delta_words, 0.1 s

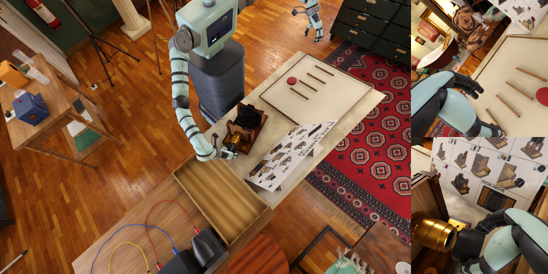R -53 931 339, 14 80 59, 80 26 -54, 44, tips 9 8 104, 20 64 105, 7 65 105. L 423 786 895, 0 100 0, -51 0 86, 56, tips 13 -4 104, 20 -74 105, 5 -73 105. Base. Camera 1037, -18 89 41, 98 20 0

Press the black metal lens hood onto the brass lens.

R right 0 close 15t506544485i497477493m498477492 L left 6 near 5 cw 1 close 7t500495500i500504500m500504500 B500500500
